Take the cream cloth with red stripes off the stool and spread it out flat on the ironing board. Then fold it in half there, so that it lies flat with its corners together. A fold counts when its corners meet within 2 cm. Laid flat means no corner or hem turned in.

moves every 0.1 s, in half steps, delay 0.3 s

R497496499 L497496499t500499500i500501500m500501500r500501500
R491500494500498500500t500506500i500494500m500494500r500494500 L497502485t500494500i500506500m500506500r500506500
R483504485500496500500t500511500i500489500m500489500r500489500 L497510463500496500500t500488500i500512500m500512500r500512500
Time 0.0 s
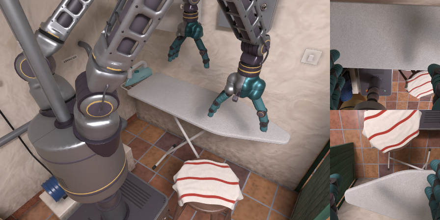C539 R577659428500600500419500558202t500381732i537616735m500616735r463616735e507496383 L530639542500600501581500442202t500620732i537383734m500383734r463383734e433515499

R471510474500492500500t500511500i500489500m500489500r500489500 L499522436500494500500t500489500i500512500m500512500r500512500
R461514463502490499500t500509499i500489499m500489499r500489499 L500528416502492499500t500491500i500511500m500511500r500511500
R456518459502488499500t500507499i500489499m500489499r500489499 L499534405502492499500t500493500i500511500m500511500r500511500
R456518459500488500500t500506500i500489500m500489500r500489500 L501534401500492500500t500494500i500511500m500511500r500511500
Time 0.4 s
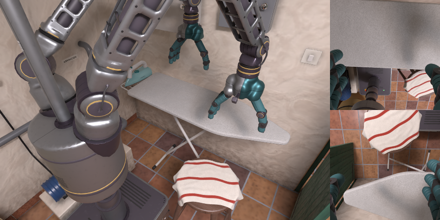C539 R574661425500600499417500556187t500391732i537606735m500606735r463606735e506495382 L531642536500600500583500444186t500609732i537395735m500395735r463395735e434514496

R456518459498488501500t500507500i500488500m500488500r500488500 L501536401500492500500t500494500i500511500m500511500r500511500
R457518461500490500500t500508500i500487500m500487500r500487500 L503538400500492500500t500493500i500511500m500511500r500511500
R455518460500490500500t500508500i500488500m500488500r500488500 L501536401500492500500t500492500i500511500m500511500r500511500
R454518459500488500500t500509499i500488500m500488500r500488500 L501534401498492501500t500491499i500511500m500511500r500511500
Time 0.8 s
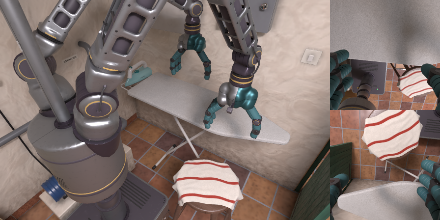C539 R565665417500600500412500548165t500399732i537592735m500592735r463592735e503493378 L531650516500600501586500449165t500601733i537408735m500408735r463408735e436511486

R456518459498488501500t500509499i500487500m500487500r500487500 L500534402497492499500t500491499i500512500m500512500r500512500
R456518459498488501500t500510500i500488500m500488500r500488500 L501536401499492498500t500491499i500512500m500512500r500512500
R456518459498488501500t500510500i500488500m500488500r500488500 L501538401500494500500t500490500i500512500m500512500r500512500e523512456
R454518459501488502500t500511500i500488500m500488500r500488500 L500536399500494500500t500489500i500512500m500512500r500512500e525516455
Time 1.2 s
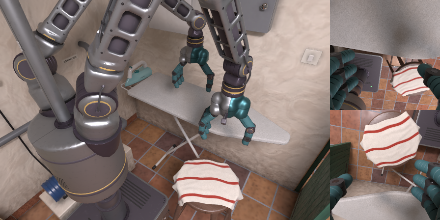C539 R557670408501600500408501540139t500409732i537576734m500576734r463576734e500492376 L533658495500600501589500455141t500591732i537422735m500422735r463422735e440511475

R456518459500488500500t500512500i500488500m500488500r500488500 L501536401499492498500t500489500i500512500m500512500r500512500
R456518459500490500500t500512500i500488500m500488500r500488500 L501536401499492498500t500488500i500512500m500512500r500512500
R455518460498490501500t500512500i500488500m500488500r500488500 L501534401497492499500t500489500i500512500m500512500r500512500
R455518458498488501500t500511500i500489500m500489500r500489500 L501536401497492499500t500489500i500512500m500512500r500512500
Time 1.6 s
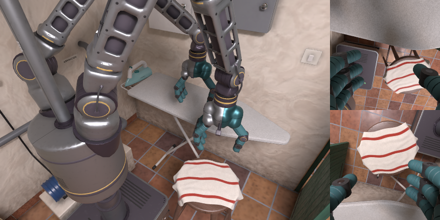C539 R548675400501600500405501531113t500421732i537562734m500562734r463562734e497491373 L533667474500600501592501460115t500580732i537436735m500436735r463436735e445513464

R456520459498488501500t500512500i500495500m500495500r500495500 L501536401499492498500t500488500i500505500m500505500r500505500e526524420
R456518459500488500500t500512500i500496500m500496500r500496500 L501538401500492500500t500488500i500505500m500505500r500505500e525528397
R455522460498490501500t500512500 L503538402499492498500t500488500i500503500m500503500r500503500e522534385
R457526461498490501500t500512500 L502544405499492498500t500488500e520540396
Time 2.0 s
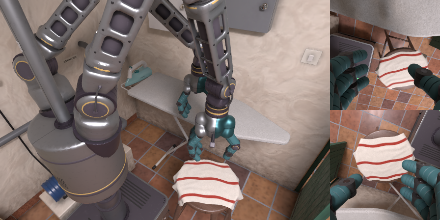C539 R539680392501600500403501523087t500434732i537549735m500549735r463549735e497491371 L534676453499600500594501466090t500567732i537450735m500450735r463450735e449516450

R465544468498490501500t500502500i500498500m500498500r500498500 L500558421501494497500t500499500e521550409
R472564476498492501500t500507498i500495499m500495499r500495499 L499576441502496499500t500495499i500504499m500504499r500504499e527560429
R481576486498496501500t500504500i500499500m500499500r500499500 L498584465t500497500i500501500m500501500r500501500e531562460
R491570497t500507499i500498500m500498500r500498500 L499576488t500495500
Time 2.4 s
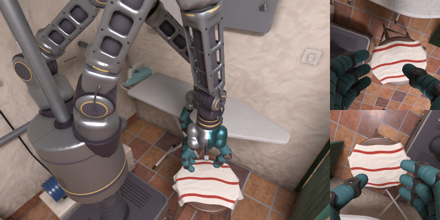C539 R531687384501600501401501515073t500446732i537547735m500547735r463547735e500493370 L535686434499600500596501472075t500555732i537452735m500452735r463452735e453524428

R496562501t500501501i500503501m500503501r500503501 L497564499498500497500t500499500
R497552499i500502500m500502500r500502500 L494554502t500494499i500503499m500503499r500503499
R499544498t500499501 L494546499t500498500i500499500m500499500r500499500
R501528497 L496530498i500499500m500499500r500499500
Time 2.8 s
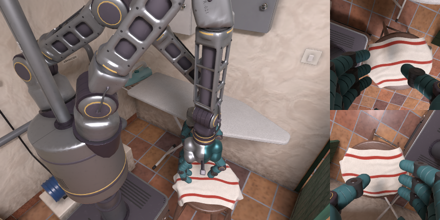C539 R529703382500600501401499513066t500451731i537545734m500545734r463545734e518504382 L536703429499600501596501473071t500552732i537453735m500453735r463453735e459535422

R499510498
hold
hold
hold
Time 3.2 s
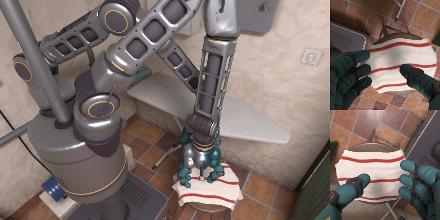C539 R529710382500600500401500513069t500450732i537547734m500547734r463547734e525512392 L536710429500600500596500473069t500550732i537453734m500453734r463453734e462540422

hold
L497496499
R494496499 L496494501
hold
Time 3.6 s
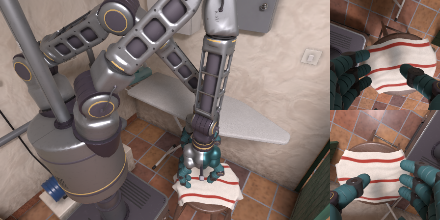C539 R529710382500600500401500513069t500450732i537547734m500547734r463547734e525512394 L535710429500600500596500473069t500550732i537453734m500453734r463453734e461539423

hold
hold
hold
R492520503e524528515 L493520497
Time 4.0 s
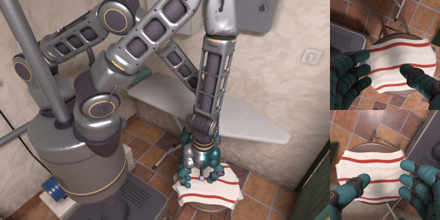C539 R529709382500600500401500513069t500450732i537547734m500547734r463547734e525511394 L535709429500600500596500473069t500550732i537453734m500453734r463453734e461539423

R488544503 L487544494
R483572504e566590557 L481574493e526552507
R482586505e571608561 L483586492e532558527
R481594503e569622565 L480594492e535564535
R481590503e559622560 L480592492e532568534
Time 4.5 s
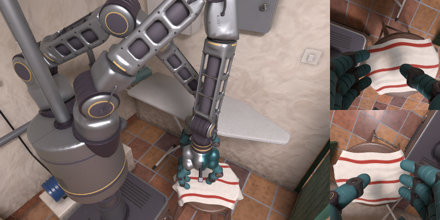C539 R528716382500600500401500513069t500450732i537547734m500547734r463547734e533521401 L534716428500600500596500473069t500550732i537453734m500453734r463453734e464544423

R485576503500500500500e544602541 L483578492500500500500e528564527
R488560501e532580520 L487562494e522558519
R496544501501500502500e523558506 L496544498500500500500e517548518
R496534501e517542501 L497534499
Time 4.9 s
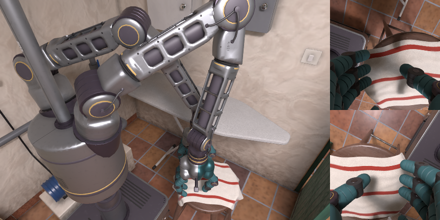C539 R525736383499600500401499513069t500450732i537547734m500547734r463547734e545545412 L531736427499600501596501473069t500550732i537453734m500453734r463453734e470557429

R498518501e509524496 L497518499
Re506512491 L491514501499500503500
R496508501501500504500
Lt500502501
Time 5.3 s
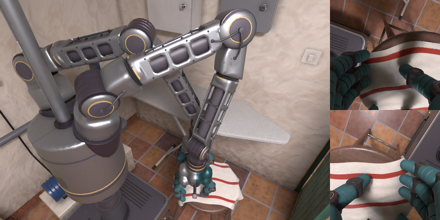C539 R524745383499600500401499514068t500451732i537547734m500547734r463547734e548554414 L531744426499600501596501473067t500548731i537453734m500453734r463453734e472563431

Rm500501501 Lt500502502
Lt500503502
R496506501t500504500i500495500m500496500r500496500 L494510502t500497501i500505500m500504500r500504500
R496504501 L494506502
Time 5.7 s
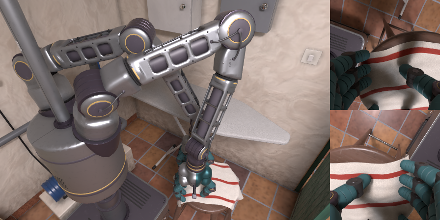C539 R524745383500600500401500514068t500451732i537547734m500547734r463547734e548554414 L530744426499600500596501473067t500549731i537453734m500453734r463453734e472563432

Rm500496500r500496500 L494502502t500496500i500505500r500504500
R496502501t500504500i500496500m500496500r500496500 Lt500496500i500505500m500504500r500504500
Rt500504500i500496500m500496500r500496500 Lt500496500i500505500m500504500r500504500
Ri500496500m500496500r500496500 Lt500496500i500505500r500504500
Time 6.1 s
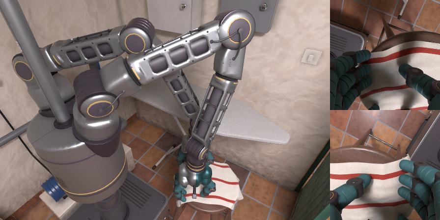C539 R524745383500600500401500514064t500452731i537543734m500544734r463544734e548553414 L531744426500600500596500473063t500547732i537457734m500456734r463456734e472562432

Rt500499500i500496500m500496500r500496500 L493502500t500496500i500505500m500504500r500504500
Ri500496500m500496500r500496500 Lt500496500i500505500m500504500r500504500
Ri500496500m500496500r500496500 Lt500496500i500505500r500504500
Ri500496501m500496501r500496501 Lt500496500i500505500m500504500r500504500
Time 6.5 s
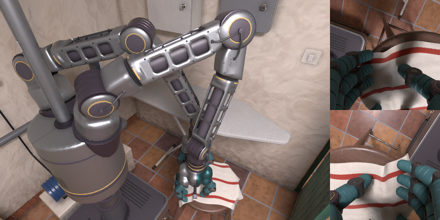C539 R525745383499600500401499514058t500454731i537539734m500540734r463539734e548553414 L530744427499600500596501473057t500545732i537462734m500460734r463461734e472562432

Rt500499501i500496501m500496501r500496501 Lt500496500i500505500r500504500
Ri500495500m500496500r500496500 Lt500496500i500505500m500504500r500504500
Ri500494500m500494500r500495500 Li500505500r500504500
Ri500494500m500494500r500494500 Lt500496500i500505500m500504500r500504500
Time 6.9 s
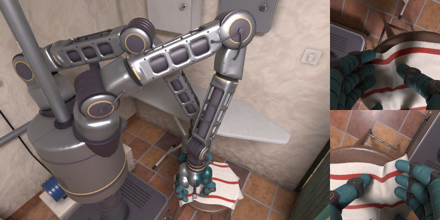C539 R524745383499600500401499514055t500452731i537535735m500536735r463535735e548553414 L530744426499600500596501473049t500542731i537468734m500465734r463465734e472562431

Ri500495500m500495500 Li500505500r500504500
R496502501i500495500m500495500r500495500 L494502502t500496500i500505500m500503500r500504500
Ri500495500m500495500r500495500 Li500505501m500503501r500504501
Rt500499500i500495500m500495500r500495500 Lt500497501i500505501m500503501r500504501
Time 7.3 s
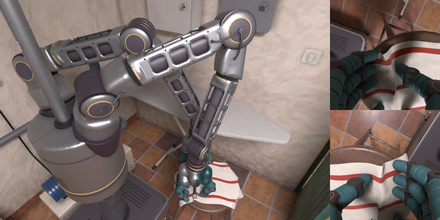C539 R524745383499600500401499514049t500452732i537528735m500530735r463529735e548553414 L530744426499600500596501473042t500539731i537474734m500469734r463470734e472562431

Ri500495500m500495500r500495500 Lt500497501i500505500m500504500r500504500
Ri500495500m500495500r500495500 Lt500496501i500506500m500505500r500506500
Ri500495500m500495500r500495500 Lt500495500i500506500m500505500r500506500
Ri500495500m500495500r500495500 Lt500495500i500506500m500505500r500505500
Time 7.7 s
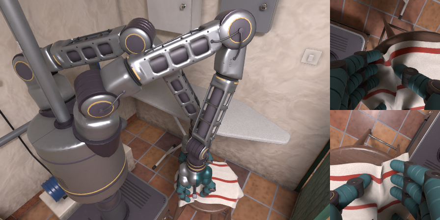C539 R524745383499600500401499514044t500452732i537523735m500524735r463523735e548553414 L530744426499600500596501473036t500536732i537480735m500472735r463475735e472562431

Ri500495500m500495500r500494500 Lt500495500i500506500m500505500r500506500
Ri500495500m500495500r500494500 Lt500495500i500506500m500505500r500506500
Ri500495500m500495500r500494500 Lt500495500i500506500m500505500r500506500
Ri500495500m500495500r500494500 Lt500495500i500506500m500505500r500506500
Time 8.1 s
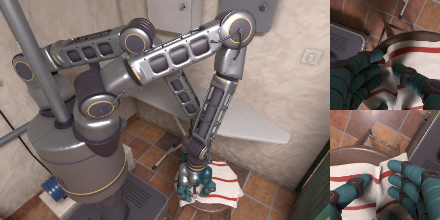C539 R524745383499600500401499514039t500452731i537517734m500519735r463517735e548553413 L530744426499600500596501473026t500532732i537487735m500478735r463481735e472562431

Ri500495500m500495500r500494500 Lt500495500m500505500r500506500
Ri500495500m500495500r500494500 Lt500495500m500505500r500506500
Ri500495500m500495500 Lt500495500m500505500r500506500
Rm500495500 Lm500505500
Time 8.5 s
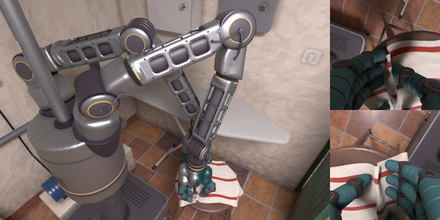C539 R524745383499600500401499514033t500452731i537511734m500513735r463510735e548553413 L530744426499600500596501473016t500527732i537494735m500483735r463488735e472562431

Rt500504500i500499499m500498499r500497499 Lt500496501m500505500
Rt500512498i500496498m500496497r500494497 Lt500496501m500506500
Rt500519496i500493497m500493496r500491496 Lt500499499i500501499m500501499r500501499
Rt500517496i500493497m500493497r500492496 Lt500492497i500504498m500504498r500505498
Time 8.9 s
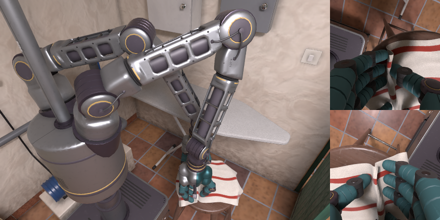C539 R524745383499600500401499514027t500452731i537505734m500507735r463505735e548553413 L530744426499600500596501473006t500523732i537495735m500489735r463494735e472562431

Rt500513497i500493498m500493498r500495498 Lt500485493i500508496m500508496r500508496
R496496498t500508499m500494499 L494500502t500482493i500508496m500510496r500509496
hold
Rt500506499 Lt500485494
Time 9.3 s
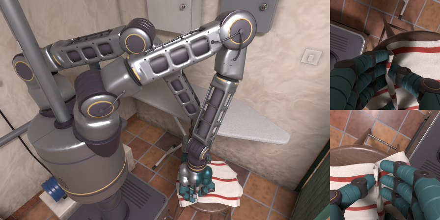C539 R524745384498600500401498514003t500469728i537499731m500500731r463497731e548553413 L530744426499600500596501473000t500520731i537497734m500492734r463497734e472563431

hold
Rt500506498 Li500501500
Rt500506498
hold
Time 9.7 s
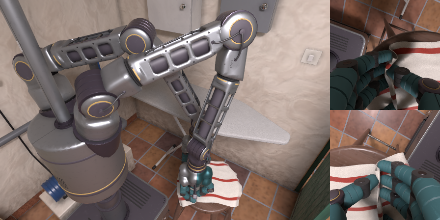C539 R524745383498600501401498514000t500471728i537496731m500499732r463496730e548553412 L530744426498600500596502473000t500517730i537504730m500490735r463504731e472563431

hold
R497480499 L494482502
R497460499 L494462502e492478488
R497442499 L498442501e487464480
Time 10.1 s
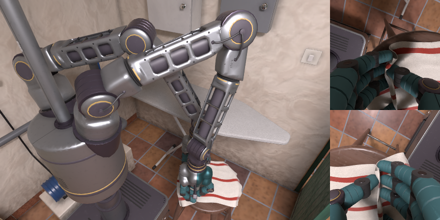C539 R524745383498600501401498514000t500472728i537496731m500500732r463496730e548553412 L530744426498600500596502473000t500517730i537504730m500490735r463504731e472563431

R497438499 L497436499e485462477
R497446499 L499444498
R497460499 L498460501
R497478499 L498480501
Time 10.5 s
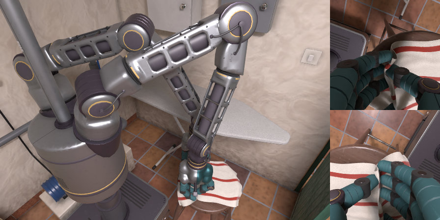C539 R524737383498600500401498514000t500472728i537496731m500500732r463496730e544541409 L530736427498600500596502473000t500516730i537504730m500489735r463504731e469555428

L500490500
hold
hold
hold
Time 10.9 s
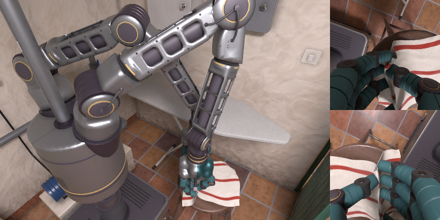C539 R524730383498600501401498514000t500472728i537496731m500500732r463496730e541535407 L530729427498600500596502473000t500516730i537504730m500489735r463504731e468551428

hold
hold
hold
hold
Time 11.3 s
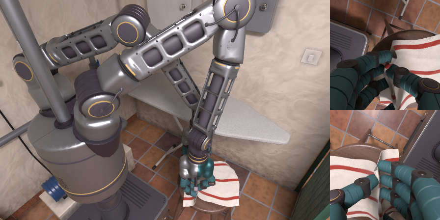C539 R524730383498600501401498514000t500472728i537496731m500500732r463496730e541535406 L530729427498600501596502473000t500516730i537504730m500489735r463504731e468551428

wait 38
R501472509499502498500 L503472508e494492487
R507444517 L511446517e486478476
R512416526499504498500 L518416524501502497500e481460482
R513402530500504500500 L522402529502504499500e480454499
R517396532500506500500 L525396531500504500500e479454512
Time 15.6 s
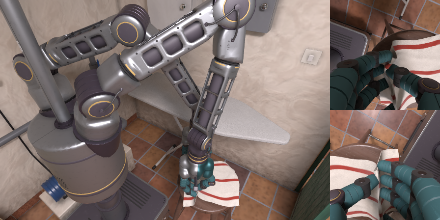C539 R525727385498600500401498514000t500472728i537496731m500500732r463496730e538529406 L531726428498600501596502473000t500516730i537504730m500489736r463504731e466548425

R518398534 L525400531e481460518
R518400534500504500500 L524402529500502500500e482462519
R518398534502504499500 L525398531e482460519
R516396535502506499500 L525394531500504500500
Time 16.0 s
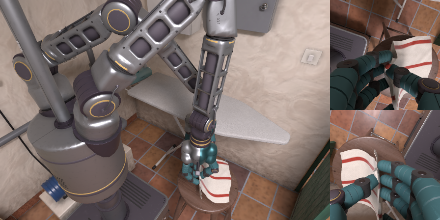C539 R528707391499600500402499518000t500472728i537496731m500500732r463496730e520507394 L536707433499600500596501471000t500516730i537504730m500489736r463504731e461536427

R516394535502506499500 L527392533
R519396540501506502500 L528394539503504501500
R519398547503506501500 L531398544502504499500
R522404555503508501500 L535404549502506499500
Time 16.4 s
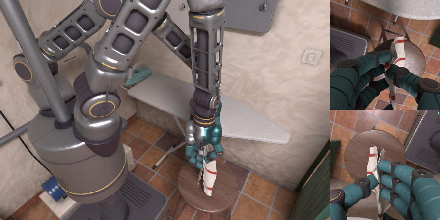C539 R532686398500600499402500522000t500472728i537496731m500500732r463496730e500491379 L541686440500600500595500469000t500516730i537505730m500488736r463504731e456526432

R523408564504510499500 L537410559503506498500
R525416574506510501500 L542416568505508497500
R528426582506510501500 L544426574505508497500
R529436591506512501500 L547438582505510497500
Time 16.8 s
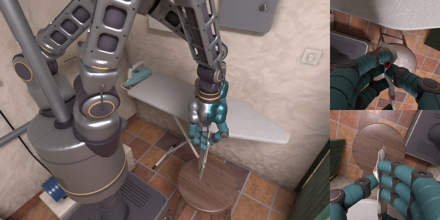C539 R537666408501600500404501527000t500472728i537496731m500500732r463496730e485484372 L548666449501600501594500465000t500516730i537505730m500488736r463504731e452521437

R530446596507514500500 L549448588507510496500
R531456602509514499500 L549458592507510493500
R529464605509514499500 L549466592509512492500
R527470607508514497500 L550470597509512492500
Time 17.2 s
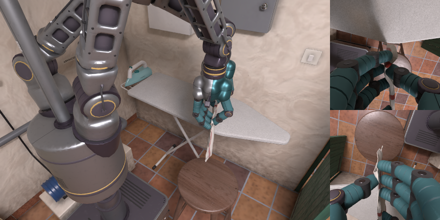C539 R544651425501600503406500535000t500472728i537496731m500500732r463496730e483483373 L558651465503600504591499459000t500516730i537505730m500488736r463504731e454522445

R527472607509514496500 L550474597509512492500
R530472607509514496500 L550476597509512492500
R529472605509514496500 L550474597511512491500
R527474607509514496500 L550476597511512491500
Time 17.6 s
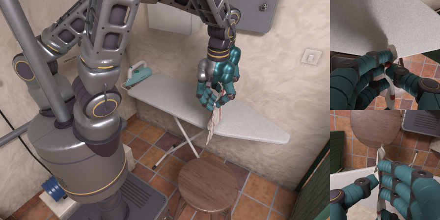C539 R550645447503600507411500545000t500472728i537496731m500500732r463496730e489485381 L569644484507599509587498452000t500516730i537505730m500488736r463504731e458529455

R525476606512514497500 L547476596511512491500
R515484605509514496500e537520545 L534486598507510493500
R501496603508512497500e536522551 L519498598504510492500
R479512595504510499500 L494516593501508494500
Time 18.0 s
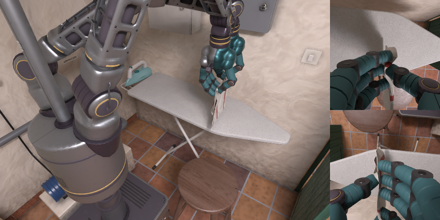C539 R557640469505599511416498554000t500472728i537496731m500500732r463496730e495488390 L580639505512598514583498444000t500516730i537505730m500488736r463504731e463539465

R459528583503506501500 L470530582501504497500
R443540566500502500500 L452538568497502499500
R435546555498500501500 L439542557496500501500
R433548547498500501500 L433544551495498503500
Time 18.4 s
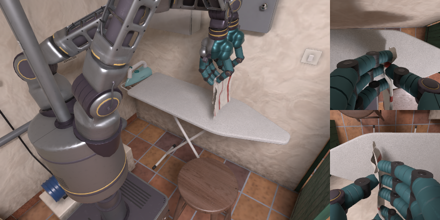C539 R557641490506599513421497561000t500472728i537496731m500500732r463496730e501492402 L583641524515598514578497438000t500516730i537505730m500488736r463504731e464545477

R432548545498500504500 L434546549496498505500
R433550544498500504500 L435548547494500506500
R433550547498500504500 L437548549493500504500
R432550545497500502500 L435548550493500507500
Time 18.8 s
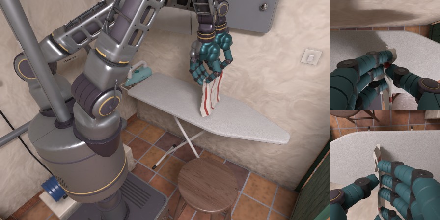C539 R545651502505599510421497562000t500472728i537496731m500500732r463496730e504496414 L571651536513599511578496438000t500516730i537505730m500488736r463504731e459540484

R432550545495498503500 L435546550494500506500
R432550545496498505500 L435546550494498506500
R433550547496500505500 L435546550493498504500
R432550545498500504500 L434548549493500507500
